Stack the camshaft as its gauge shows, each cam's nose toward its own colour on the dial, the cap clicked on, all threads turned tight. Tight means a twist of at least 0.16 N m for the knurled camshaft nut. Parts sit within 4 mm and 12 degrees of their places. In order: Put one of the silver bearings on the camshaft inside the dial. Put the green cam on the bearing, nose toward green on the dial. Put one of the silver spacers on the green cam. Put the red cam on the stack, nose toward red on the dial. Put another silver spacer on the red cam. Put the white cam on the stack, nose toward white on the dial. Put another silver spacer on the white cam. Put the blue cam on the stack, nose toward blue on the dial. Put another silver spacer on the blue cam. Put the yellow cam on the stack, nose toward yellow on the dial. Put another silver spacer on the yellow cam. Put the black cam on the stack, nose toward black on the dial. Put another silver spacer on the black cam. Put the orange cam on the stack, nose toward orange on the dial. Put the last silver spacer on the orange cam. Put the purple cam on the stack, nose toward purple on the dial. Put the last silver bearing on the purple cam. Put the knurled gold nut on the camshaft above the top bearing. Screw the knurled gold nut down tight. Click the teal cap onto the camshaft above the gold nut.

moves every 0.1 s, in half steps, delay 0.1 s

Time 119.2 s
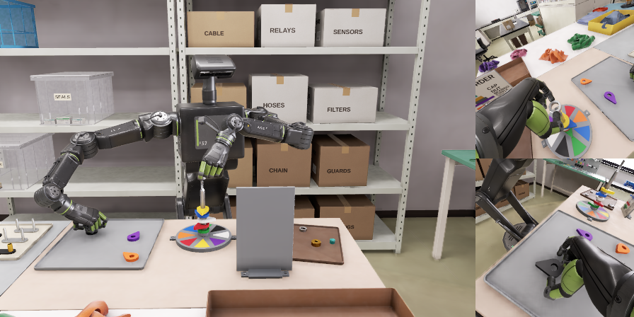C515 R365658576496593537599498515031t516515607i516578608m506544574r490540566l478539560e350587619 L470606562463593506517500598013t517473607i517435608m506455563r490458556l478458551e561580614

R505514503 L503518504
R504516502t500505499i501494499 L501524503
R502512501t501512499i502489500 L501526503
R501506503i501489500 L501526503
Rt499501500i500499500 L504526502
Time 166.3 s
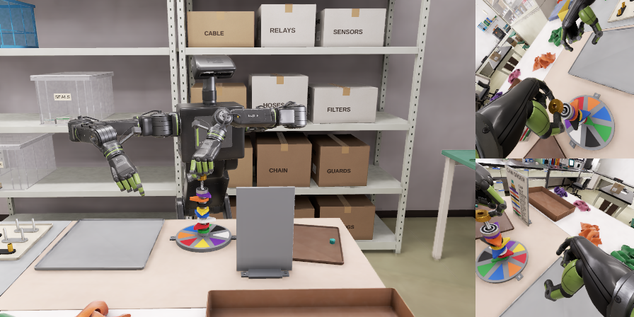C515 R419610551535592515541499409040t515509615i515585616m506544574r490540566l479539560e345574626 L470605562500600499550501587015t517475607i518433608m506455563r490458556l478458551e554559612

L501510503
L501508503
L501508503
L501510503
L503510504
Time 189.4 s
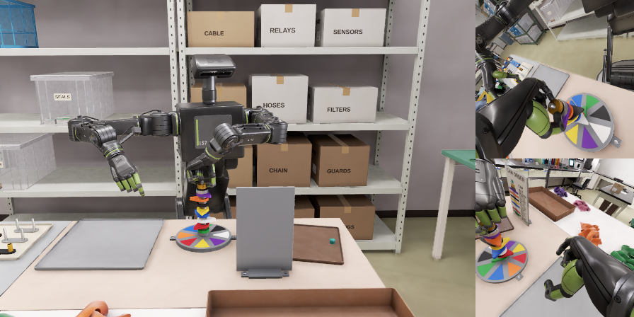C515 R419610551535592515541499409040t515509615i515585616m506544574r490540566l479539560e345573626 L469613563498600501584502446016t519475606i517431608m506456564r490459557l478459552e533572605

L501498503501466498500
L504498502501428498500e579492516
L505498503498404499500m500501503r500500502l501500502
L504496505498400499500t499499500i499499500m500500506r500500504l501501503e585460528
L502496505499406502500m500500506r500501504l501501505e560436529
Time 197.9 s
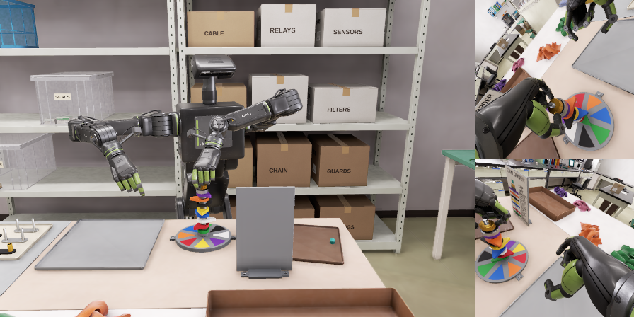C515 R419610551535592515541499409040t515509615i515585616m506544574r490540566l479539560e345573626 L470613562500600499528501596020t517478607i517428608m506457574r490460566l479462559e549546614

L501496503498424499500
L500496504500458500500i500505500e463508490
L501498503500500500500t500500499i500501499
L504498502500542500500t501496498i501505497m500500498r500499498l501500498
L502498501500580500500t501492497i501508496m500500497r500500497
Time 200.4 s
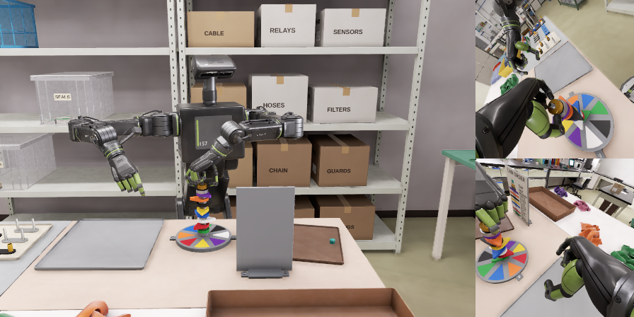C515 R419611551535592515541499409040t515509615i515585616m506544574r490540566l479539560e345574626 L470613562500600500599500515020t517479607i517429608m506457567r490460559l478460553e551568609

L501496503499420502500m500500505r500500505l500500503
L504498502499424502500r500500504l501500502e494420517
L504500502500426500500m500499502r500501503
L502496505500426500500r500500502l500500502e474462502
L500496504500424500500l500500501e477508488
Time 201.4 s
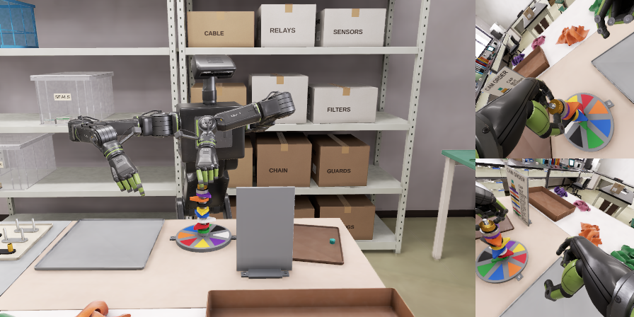C515 R419610551535592515541499409040t515509615i515585616m506544574r490540566l479539560e345573626 L470613563500600499491501600017t517476607i517431608m506456574r490460566l478460559e541548611

L504498502500512500500t500494498i501505497m500500497r500500497l501500498
L504498502502554501500t501491496i502509495
L502498501502588501500i502508497m500500497r500500497l501500497
L502498501500598500500t500491497i501509497m500500497r500500497e566524512
L501498503499592502500i501509497m500500497l501500498e550518512
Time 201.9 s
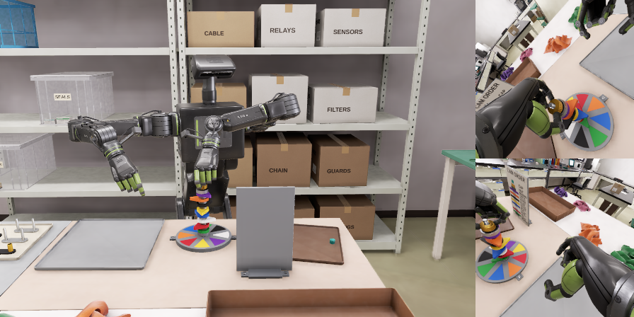C515 R419610551535592515541499409040t515509615i515585616m506544574r490540566l479539560e345574626 L470613562500600500529500596015t518474606i518432607m506456571r490460563l479460557e547550612

L499498502499584502500m500500497r500500497l500500498
L499498502499578502500m500500497l500500498
L502498501499576502500e513548493
L502498501500576500500m500500497r500499497l500499498
L499498502500580500500
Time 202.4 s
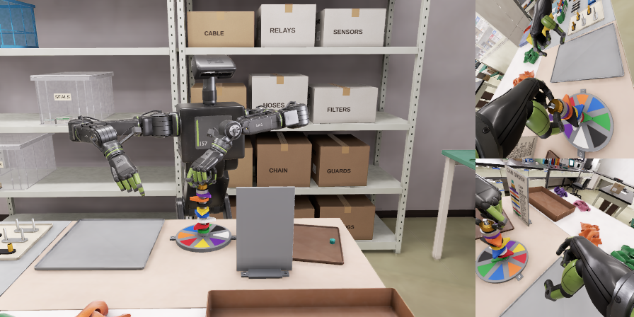C515 R419610551535592515541499409040t515509615i515585616m506544574r490540566l479539560e345574626 L470613562499600500586501551015t517474607i517432608m506456567r490460559l479460554e556559613

L499498502500586500500m500500497l500499498
L501498503499592502500e440544473
L501498503500602500500m500499498r500499499l500499499
L501498503500600500500t500494498i501505498m500499500
L500498504499576502500t500499500i500501500m500500501r500500501l500500501
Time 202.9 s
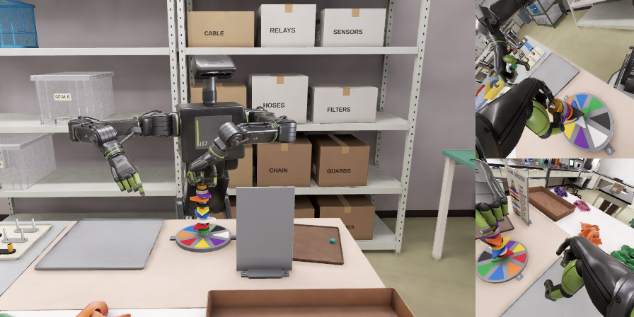C515 R419610551535592515541499409040t515509615i515585616m506544574r490540566l479539560e345574626 L470613563499600501592501461015t518474607i517432608m506455563r490459557l478459551e538573606

L500498504500548500500t500502500i500498500r500501501l500501501
L500498504499522497500t499504501i499497500
L501498503499508497500
L503498504t499502500i500498500
Lt500500499m500501502r500500501l501500501
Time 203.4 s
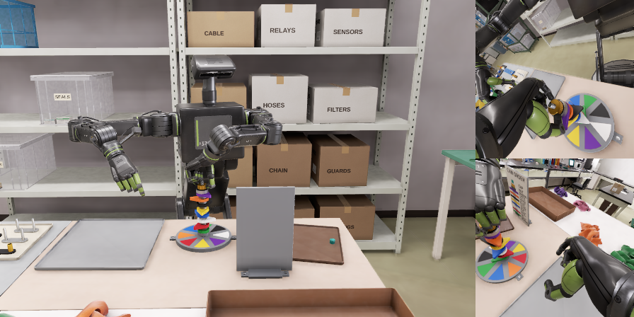C515 R419610551535592515541499409040t515509615i515585616m506544574r490540566l479539560e345574626 L469613563499600501581502441020t517478607i517429608m506456564r490460558l478459552e530573605

L503498504500492500500m500501506r500500504l500500503
L504498502500474500500m500501507r500501504e530494502
L504498502498450499500m500500506r500500506l500501502
L504498502498418499500m500499504l500500502
L504498502499400502500m500499503e597484525
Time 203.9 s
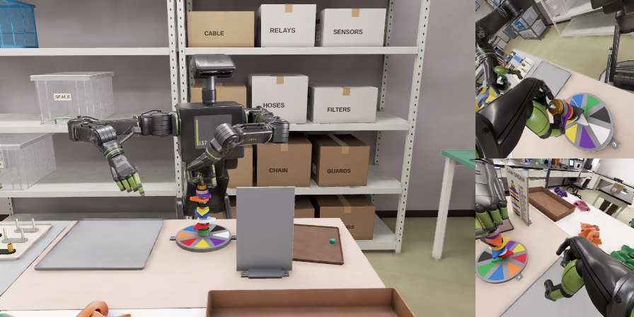C515 R419610551535592515541499409040t515509615i515585616m506544574r490540566l479539560e345573626 L469614562500600501597500475020t517478606i517429608m506457572r491460564l478460556e543572607

L503496504499402502500r500500502l500500502e579450530
L503496504499408502500
L501496503499416502500l501501503
L501498503499422502500l501501502
L503498504500426500500e485418517
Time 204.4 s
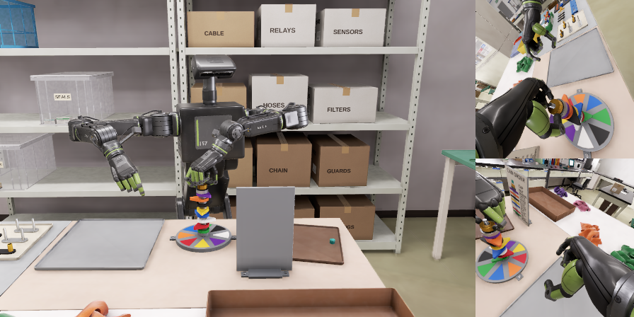C515 R419610551535592515541499409040t515509615i515585616m506544574r490540566l479539560e345574626 L470613562500600499588501548020t517478606i517429608m506456574r491460566l478461559e555560612

L503498504500426500500e475438510
L500496504500424500500e478488495
L500496504499424502500e478528482
L501498503499412502500e460524477
L501498503500398500500
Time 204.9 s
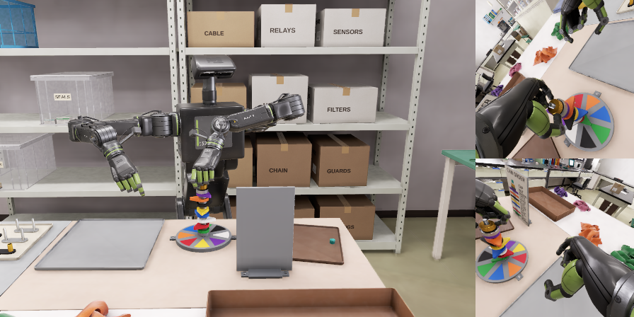C515 R419610551535592515541499409040t515509615i515585616m506544574r490540566l479539560e345574626 L470613562500600499536501593021t517478606i517429608m506456574r491460566l479461559e551551613

L498496504500388500500
L498496504500386500500t500499500i500501500e404532473
L500496504500400500500t500495500i500505500e416552475
L502500505501428498500
L502500505501460498500
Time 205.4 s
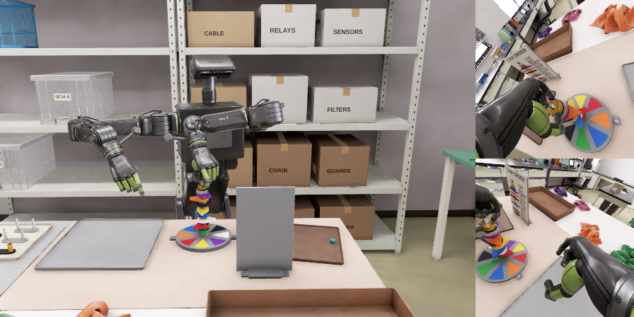C515 R419610551535592515541499409040t515509615i515585616m506544574r490540566l479539560e345574626 L469612563500600499446501584017t517476607i517431608m506456574r491460566l479461559e531556607

L502500505503484499500t500500499i500502499
Lt500497498i501505497m500500498r499499498l500500498
L502500505500500500500t501494497i502508496m500500497r500500497
Lt501492497i502509496m500500497l501500497
Li501509497m500500497r500500497
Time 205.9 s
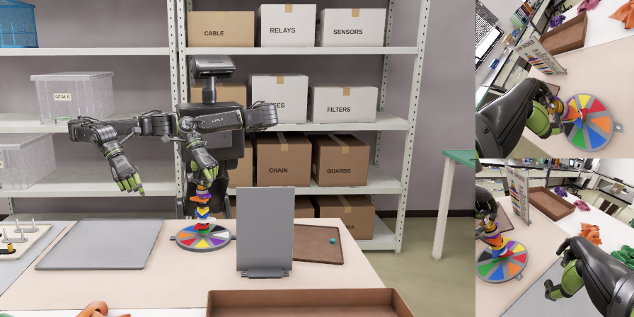C515 R419610551535592515541499409040t515509615i515585616m506544574r490540566l479539560e345573626 L470613563500600499436501577015t517475606i518432607m506456572r490460564l479461558e526557606

L503500504500508500500t501489497i502512495m500500497r500500497l501499497
L505500503500520500500t501488496i502513494m500500497
L505500503500540500500t500487496i502515494m500500497r500500497l500500498
L504500502500560500500m500500497l500500498e555518502
L504500502500572500500
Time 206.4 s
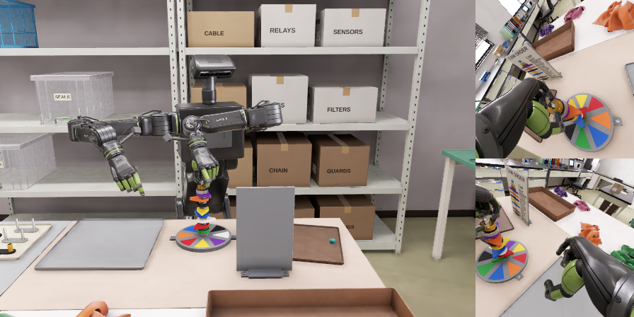C515 R419610551535592515541499409040t515509615i515585616m506544574r490540566l479539560e345573626 L470613563500600499460501592015t518474606i517432608m507456567r491460560l479460554e534558607

L504502502500576500500t500486495m500500497r500499497l500499498
L504502502500578500500
L504502502500578500500
L504502502500578500500m500499498r499499499l500499499
L502502501500578500500
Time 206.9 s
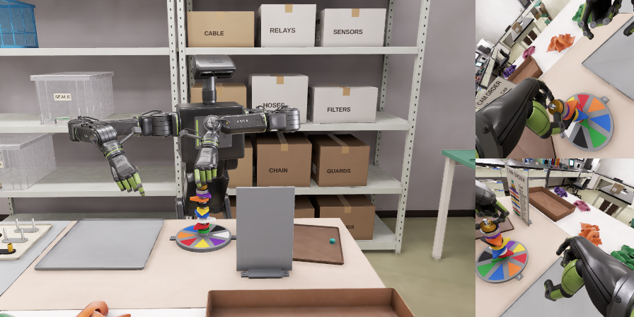C515 R419610551535592515541499409040t515509615i515585616m506544574r490540566l479539560e345574626 L470613563500600500529500596015t518474606i517432608m507456564r490459557l479459552e551563610

L502502501499576502500e535518511
L502502501499576502500r500498499
L502502501500578500500
L502502501500578500500
L502502501499578502500
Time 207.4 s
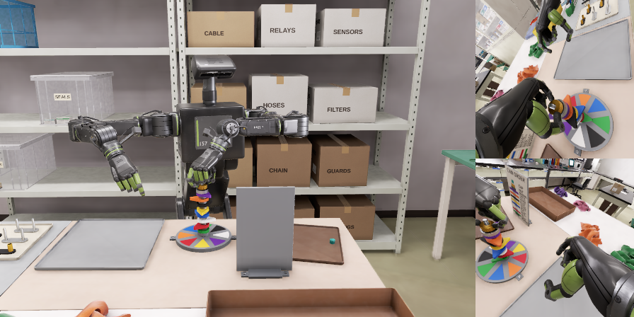C515 R419610551535592515541499409040t515509615i515585616m506544574r490540566l479539560e345574626 L470613562500600500584499554016t518475607i517433608m507455562r490457556l478459551e556570611

Re498500499 L502502501499578502500e476532490
L501502503499578502500
L501502503499578502500
L501502503499566502500
L502498501500470500500
